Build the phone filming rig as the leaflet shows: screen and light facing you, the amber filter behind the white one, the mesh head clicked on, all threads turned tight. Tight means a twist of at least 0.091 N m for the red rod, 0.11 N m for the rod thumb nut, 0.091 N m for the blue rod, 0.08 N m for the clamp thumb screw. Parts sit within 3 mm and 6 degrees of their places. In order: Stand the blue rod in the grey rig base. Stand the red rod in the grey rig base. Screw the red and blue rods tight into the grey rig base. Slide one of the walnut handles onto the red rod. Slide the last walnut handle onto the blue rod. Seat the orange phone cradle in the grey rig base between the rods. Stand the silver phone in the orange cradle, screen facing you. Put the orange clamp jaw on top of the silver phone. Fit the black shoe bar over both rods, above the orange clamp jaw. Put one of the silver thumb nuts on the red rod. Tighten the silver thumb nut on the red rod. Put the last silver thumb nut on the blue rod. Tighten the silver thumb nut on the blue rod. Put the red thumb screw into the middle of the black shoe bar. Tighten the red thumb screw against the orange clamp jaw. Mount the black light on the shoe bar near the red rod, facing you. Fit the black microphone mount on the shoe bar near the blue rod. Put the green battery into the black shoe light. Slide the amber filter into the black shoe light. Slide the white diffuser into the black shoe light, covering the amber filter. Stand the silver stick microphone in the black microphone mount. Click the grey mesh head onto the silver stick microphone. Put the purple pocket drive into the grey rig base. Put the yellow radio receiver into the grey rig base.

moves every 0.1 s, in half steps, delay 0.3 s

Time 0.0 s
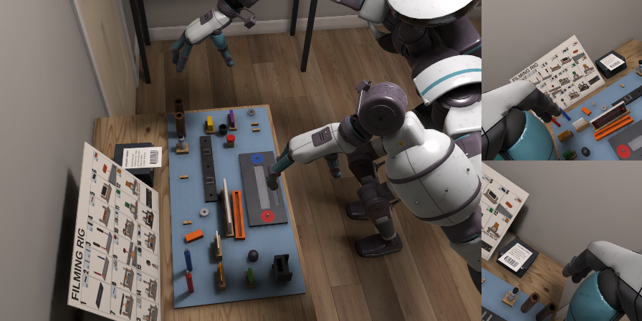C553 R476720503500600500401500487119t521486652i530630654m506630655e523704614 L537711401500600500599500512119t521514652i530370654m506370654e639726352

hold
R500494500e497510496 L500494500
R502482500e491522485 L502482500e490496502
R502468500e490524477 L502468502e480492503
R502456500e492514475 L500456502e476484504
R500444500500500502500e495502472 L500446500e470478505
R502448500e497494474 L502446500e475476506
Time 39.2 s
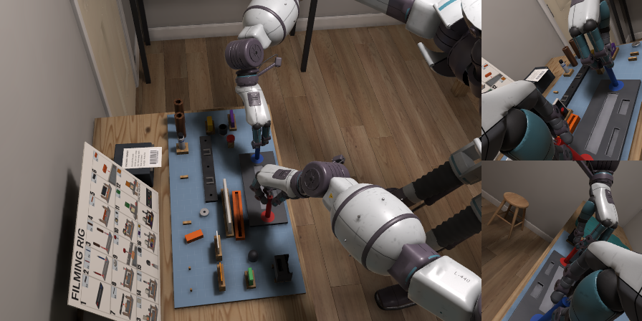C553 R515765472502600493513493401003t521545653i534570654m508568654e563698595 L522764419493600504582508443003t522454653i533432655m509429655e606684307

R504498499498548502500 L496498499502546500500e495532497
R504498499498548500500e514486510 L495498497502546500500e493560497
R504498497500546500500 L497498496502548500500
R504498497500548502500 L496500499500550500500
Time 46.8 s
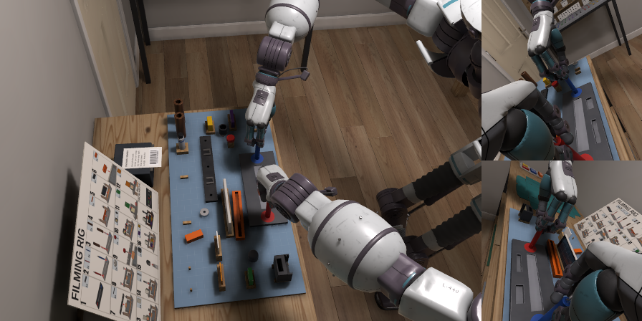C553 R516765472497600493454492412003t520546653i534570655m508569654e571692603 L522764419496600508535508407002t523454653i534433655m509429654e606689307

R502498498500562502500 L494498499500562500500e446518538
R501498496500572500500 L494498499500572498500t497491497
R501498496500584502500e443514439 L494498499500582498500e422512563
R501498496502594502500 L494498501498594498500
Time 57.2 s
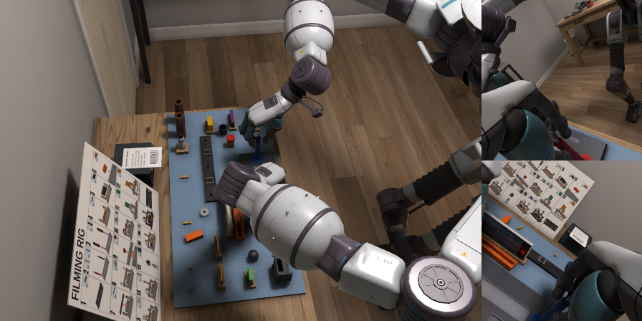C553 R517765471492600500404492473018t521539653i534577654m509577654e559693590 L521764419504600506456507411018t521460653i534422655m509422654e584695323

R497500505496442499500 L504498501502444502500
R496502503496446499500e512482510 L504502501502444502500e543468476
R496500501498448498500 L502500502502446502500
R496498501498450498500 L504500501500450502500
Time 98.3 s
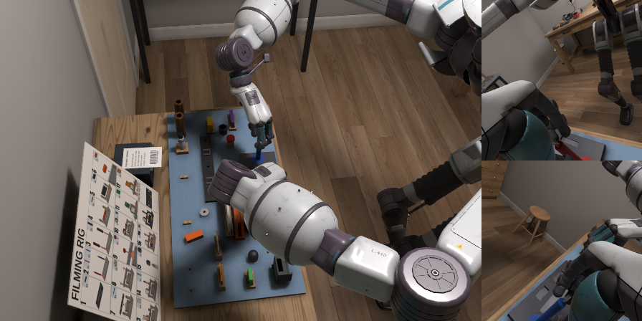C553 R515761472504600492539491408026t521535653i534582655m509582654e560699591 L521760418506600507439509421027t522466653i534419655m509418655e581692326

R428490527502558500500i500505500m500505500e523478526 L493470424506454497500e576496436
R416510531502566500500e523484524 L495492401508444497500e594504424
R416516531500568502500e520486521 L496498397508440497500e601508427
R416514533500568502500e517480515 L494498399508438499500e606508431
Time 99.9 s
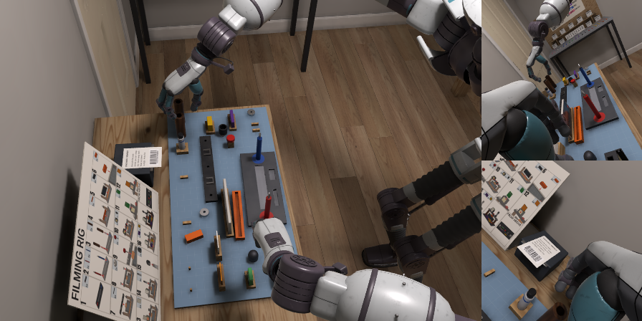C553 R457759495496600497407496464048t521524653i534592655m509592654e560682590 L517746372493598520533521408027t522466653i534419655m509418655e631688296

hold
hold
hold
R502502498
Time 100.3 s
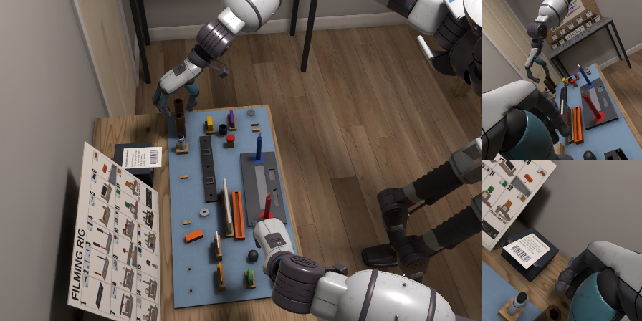C553 R454759496495600499405495470048t521524653i534592655m509592654e558681588 L517746372493598520533521408027t522466653i534419655m509418655e631688296

R502502498
hold
hold
R498520500t500502500i500498500m500498500 Le500508498
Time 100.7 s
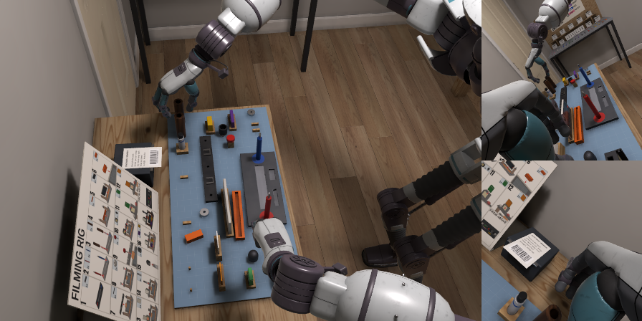C553 R455760496495600499405495470048t521524653i534592655m509592654e558681588 L517746372493598520533521408027t522466653i534419655m509418655e630688296

R498540500t500503500m500499500
R500552502500500498500t500507499i500497499m500497499
R498536498t500501500i500499500m500499500
R500528500e497504496
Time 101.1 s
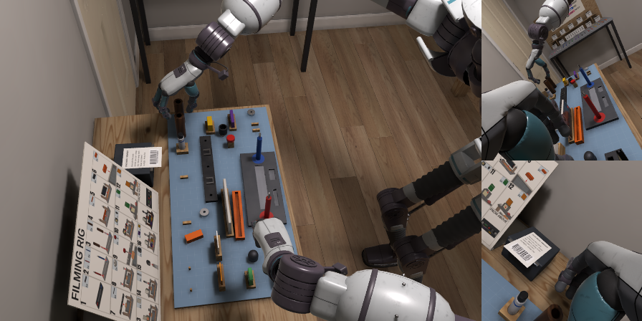C553 R455763496495600499405495470046t521524653i534591655m509591654e558682588 L517747372493598520533521408027t522466653i534419655m509418655e630689296

Re497498496
hold
Rt500500501i500498500m500499500
Rt500504500i500495500m500495500
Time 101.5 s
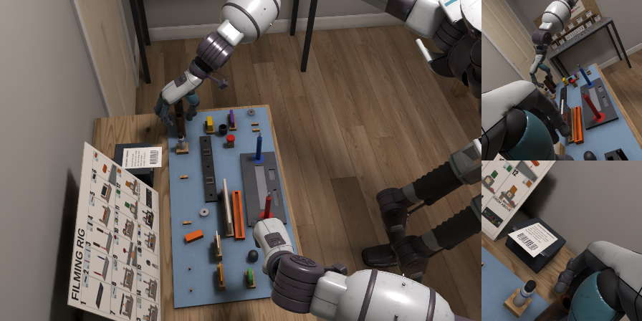C553 R454770496495600499405495470043t521527653i534590655m509590654e557687587 L517746372493598520533521408027t522466653i534419655m509418655e631689296

Ri500495500
Rt500505500i500495500m500495500
Rt500504500i500495500m500495500
Rt500504500i500495500m500495500
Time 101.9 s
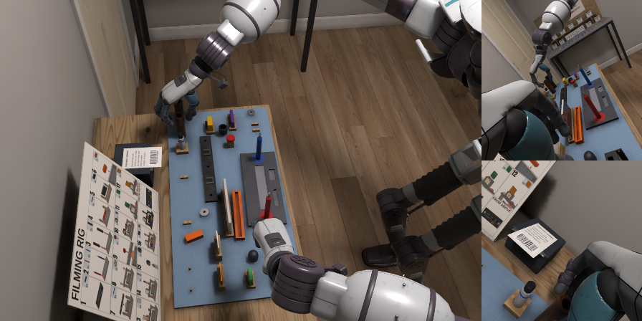C553 R454769496495600499405495470038t521528653i534587655m509587654e557686587 L517746372493598520533521408027t522466653i534419655m509418655e631690296

Rt500504500i500495500m500495500
Rt500504500i500495500m500495500
Rt500504500i500495500m500495500
Rt500499500i500494500m499500500
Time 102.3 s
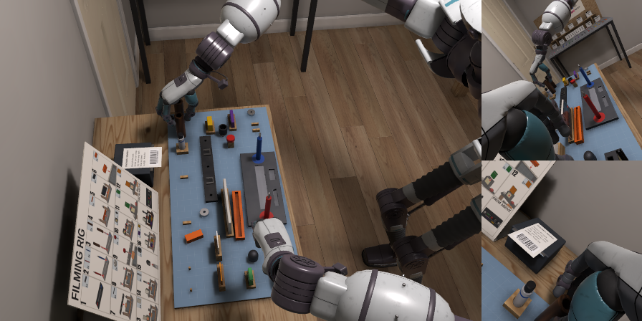C553 R454769496495600499405495470027t522533653i534580655m509581654e557686587 L517746372493598520533521408027t522466653i534419655m509418655e631690296

Rt500504499i500499499m500499499
Rt500509498i499498499m500497499
Rt501511498m500496499
Rt501509498i499497499
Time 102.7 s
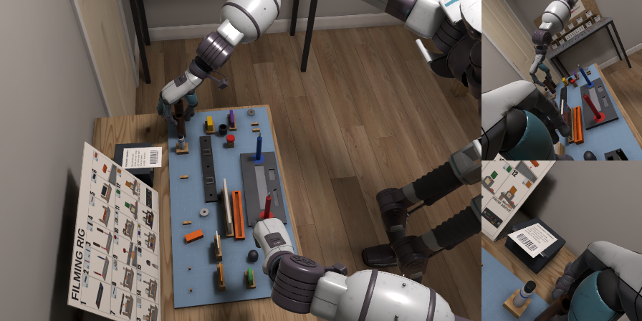C553 R454769496495600499405495470023t521533654i534576655m509578655e557686587 L517746372493598520533521408027t522466653i534419655m509418655e631690296

Ri500495498m500495498
hold
Rt500508498
hold
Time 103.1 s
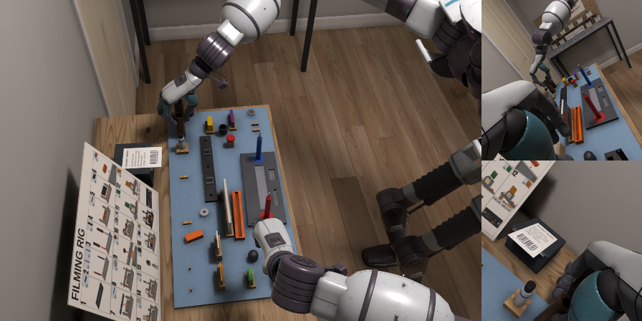C553 R454769496495600499405495470021t522536653i533577655m509578655e557686587 L517746372493598520533521408027t522466653i534419655m509418655e631690296

Rt501510498i499496499
hold
R500498500m499495498
Ri499495499
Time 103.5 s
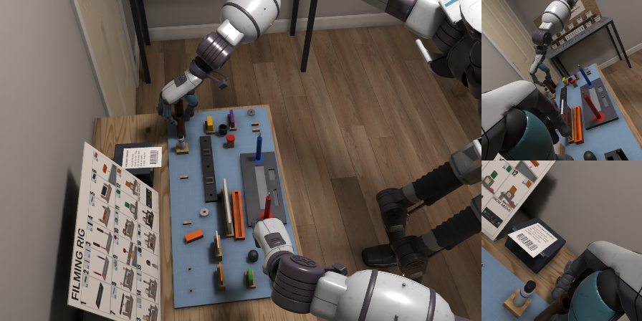C553 R454770496495600499405495470021t522535653i534576654m509578654e557686587 L517746372493598520533521408027t522466653i534419655m509418655e631690296

hold
Rt501510497
Rt501511497
R500494500
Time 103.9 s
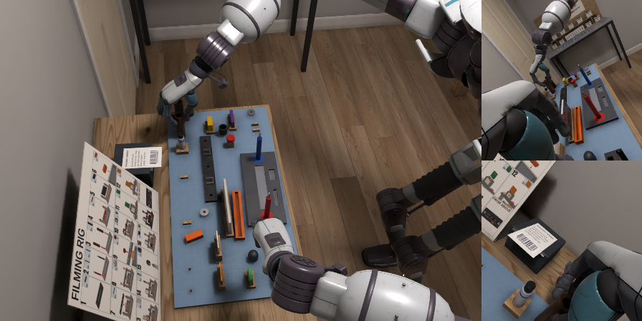C553 R454769496495600499405495470021t522536653i534576655m509578654e557686587 L517746372493598520533521408027t522466653i534419655m509418655e631690296

R500482500
R500472500
R502466500
R508454490
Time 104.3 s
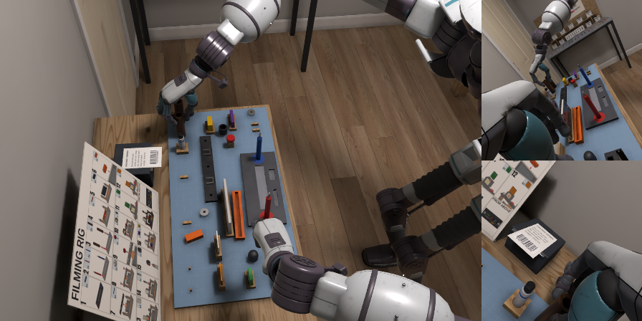C553 R454769496495600499405495470021t522536653i534577655m509578654e557686587 L517746372493598520533521408027t522466653i534419655m509418655e631690296

R522434476500498500500e506466501
R537424457500496500500e506458497 Le502500502
R549422443500494500500i499494498m500494498e503460493
R561444430500492498500t501511497e498468488
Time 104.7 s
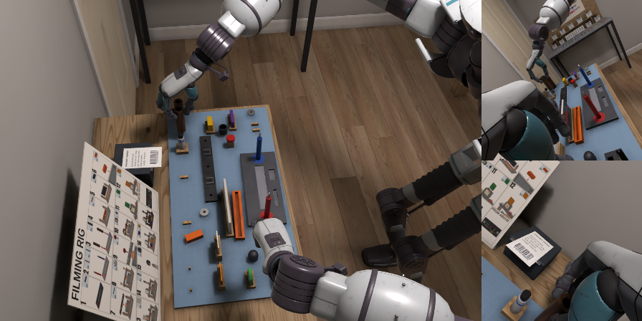C553 R455760494495600498405495470021t522536653i534577655m509578654e558684588 L517746372493598520533521408027t522466653i534419655m509418655e631690296

R567456421500492500500
R571470416500492500500
R574484416502492498500e485482474
R574484414500492498500e482478465
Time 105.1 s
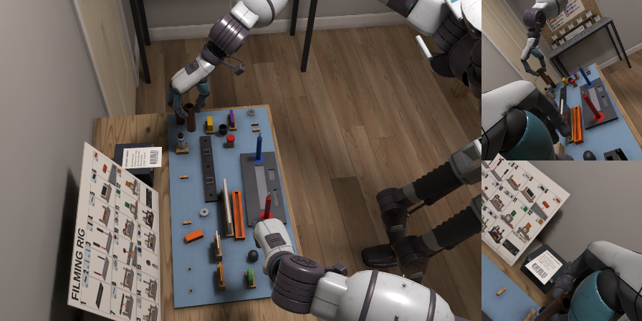C553 R466746482495600498406494466021t522536653i534576654m509577654e559676587 L517746372493598520533521408027t522466653i534419655m509418655e631690296

R574482414500492498500e482480465
R574482414500490498500e481478463
R574482414500490500500e478480453
R574482414500492500500e477478451
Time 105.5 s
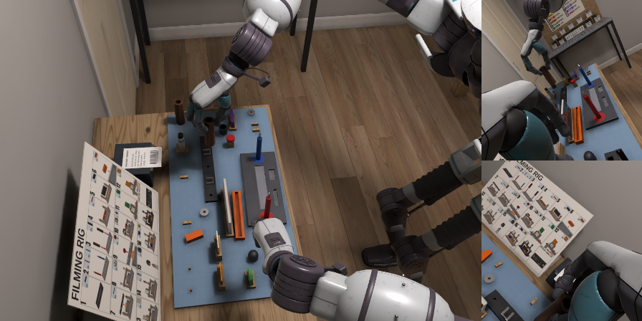C553 R482742464495600498408495461021t522536653i534576654m509577654e556671582 L517746372493598520533521408027t522466653i534419655m509418655e630690296

R574484416500492498500e476480445
R574480414500492498500e478474443
R574484416500492498500e479474439
R573482416500490500500e480474434
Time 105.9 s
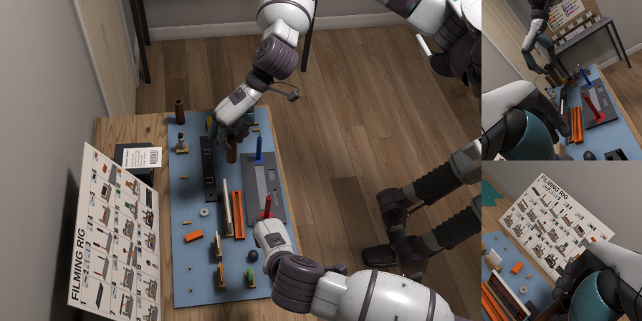C553 R498738446495600498411495455021t522536653i534576654m509577654e551667572 L517746372493598520533521408027t522466653i534419655m509418655e631690296

R573478418500490500500
R561484430500492500500
R542500452
R524506473498498498500
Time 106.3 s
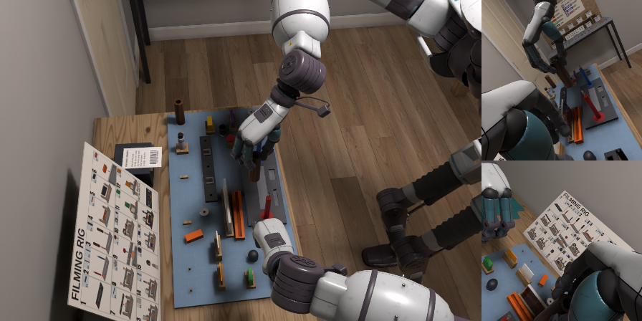C553 R513734428496600498414495449021t522536653i534576654m509577654e547662559 L517746372493598520533521408027t522466653i534419655m509418655e630690296

R508506490
hold
hold
hold
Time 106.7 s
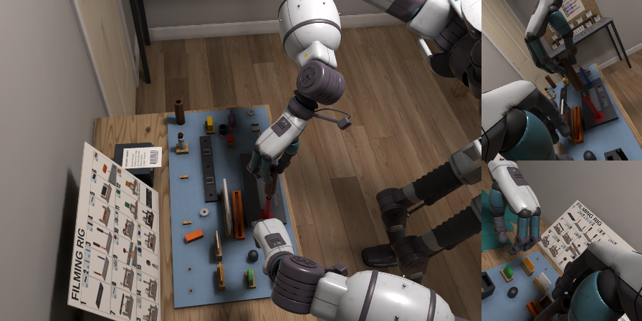C553 R521733418496600497416495447021t522536653i534576654m509577654e544660549 L517746372493598520533521408027t522466653i534419655m509418655e631690296

R502502500
R502506500502500502500
R502510500503500504500
R502510500e499496496
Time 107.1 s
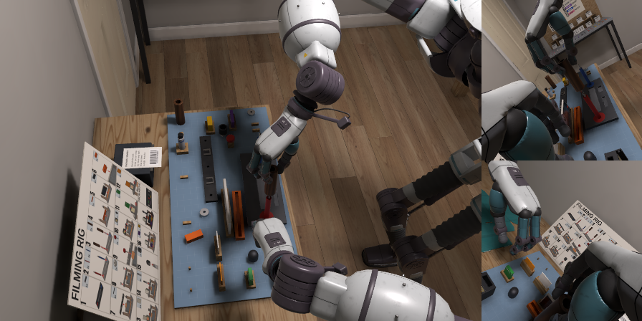C553 R521734419496600497416495447021t522536653i534576654m509577654e544661550 L517746372493598520533521408027t522466653i534419655m509418655e631690296

R502510500
R500510498
R500512500
R500510500
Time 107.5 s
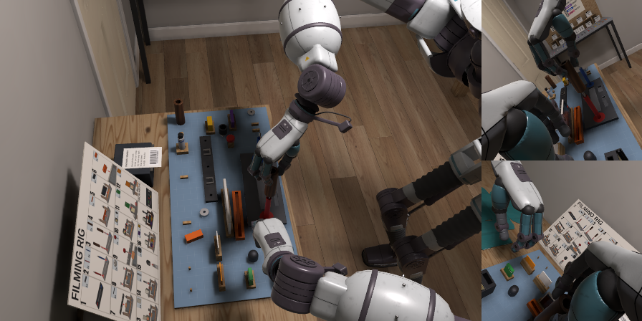C553 R522735419495600498416494447021t522536653i534576654m509577654e543661549 L517746372493598520533521408027t522466653i534419655m509418655e631690296

R500510500
R500510500
R500510500
R500510500
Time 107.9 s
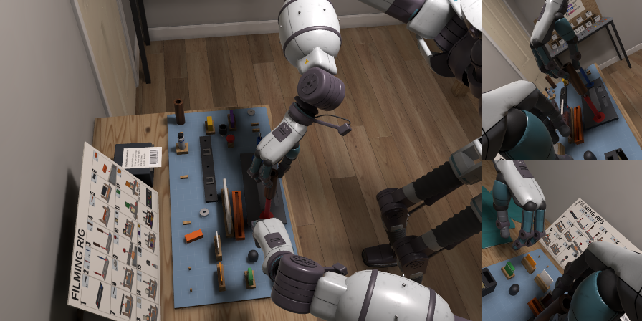C553 R522738418495600498416494447021t522536653i534576654m509577654e543662548 L517746372493598520533521408027t522466653i534419655m509418655e631690296

R500510500
R500510500
R500512500
R500512500
